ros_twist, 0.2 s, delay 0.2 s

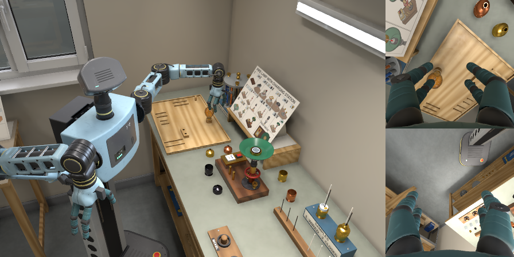R 271 -388 424, 0 0 -100, 0 100 0, 112, tips 19 -66 131, 19 66 131, -19 66 131, -19 -66 131. L 302 652 184, 0 -1 -100, -26 -97 1, 60, tips 19 38 131, 19 -38 131, -19 -38 131, -19 38 131. Base. Camera 754 -841 1175, -30 75 -59, 93 37 0

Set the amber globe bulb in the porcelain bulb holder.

right_twist: {linear: {x: 0.000, y: 0.000, z: 0.000}, angular: {x: 0.00, y: 0.00, z: 0.00}}
right_gripper: {position: 0.112}
right_thumb: {thumb_x: 0.000, thumb_y: 0.000, thumb_z: 0.000}
right_index: {index_x: 0.000, index_y: 0.000, index_z: 0.000}
right_middle: {middle_x: 0.000, middle_y: 0.000, middle_z: 0.000}
right_ring: {ring_x: 0.000, ring_y: 0.000, ring_z: 0.000}
left_twist: {linear: {x: -0.085, y: 0.108, z: -0.046}, angular: {x: -0.02, y: 0.00, z: 0.09}}
left_gripper: {position: 0.060}
left_thumb: {thumb_x: 0.000, thumb_y: 0.000, thumb_z: 0.000}
left_index: {index_x: 0.000, index_y: 0.000, index_z: 0.000}
left_middle: {middle_x: 0.000, middle_y: 0.000, middle_z: 0.000}
left_ring: {ring_x: 0.000, ring_y: 0.000, ring_z: 0.000}
cmd_vel: {linear: {x: 0.000, y: 0.000}, angular: {z: 0.00}}
